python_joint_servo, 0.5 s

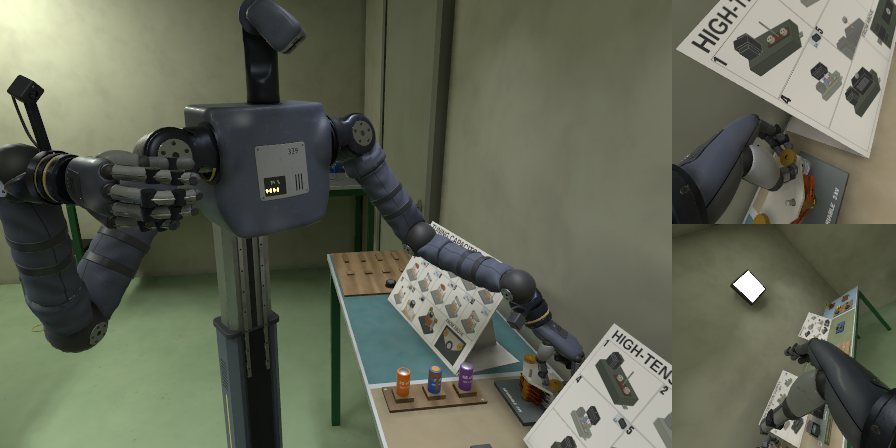R joints 13 36 44 129 91 -77 74, 423 -315 602, 32 95 -4, 95 -32 -1, 96, tips 15 -12 123, 21 106 124, 4 106 125, -13 107 122, -28 104 102. L joints 19 29 -16 79 11 -60 34, 594 370 85, -1 1 -100, -93 -36 0, 20, tips 17 -28 124, 24 -63 126, 5 -62 125, -10 -43 56, -22 -42 51. Torso joints 929. Base. Camera 939 -496 711, -75 58 -32, 62 79 0
right.servo_j([0.223, 0.628, 0.775, 2.259, 1.587, -1.348, 1.297])
right.gripper.move(0.096)
right.move_thumb(0.015, -0.012, 0.123)
right.move_index(0.021, 0.106, 0.124)
right.move_middle(0.004, 0.106, 0.125)
right.move_ring(-0.013, 0.107, 0.122)
right.move_little(-0.028, 0.104, 0.102)
left.servo_j([0.330, 0.498, -0.274, 1.373, 0.197, -1.043, 0.592])
left.gripper.move(0.020)
left.move_thumb(0.017, -0.028, 0.124)
left.move_index(0.024, -0.063, 0.126)
left.move_middle(0.005, -0.062, 0.125)
left.move_ring(-0.010, -0.043, 0.056)
left.move_little(-0.022, -0.042, 0.051)
torso.move(0.929)
base.move(0.000, 0.000, 0.000)

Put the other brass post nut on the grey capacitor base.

right.servo_j([0.222, 0.628, 0.778, 2.257, 1.589, -1.349, 1.296])
left.servo_j([0.328, 0.508, -0.275, 1.372, 0.236, -1.020, 0.549])
left.gripper.move(0.025)
left.move_thumb(0.017, -0.024, 0.124)
left.move_index(0.025, -0.066, 0.126)
left.move_middle(0.005, -0.065, 0.125)
left.move_little(-0.021, -0.041, 0.052)
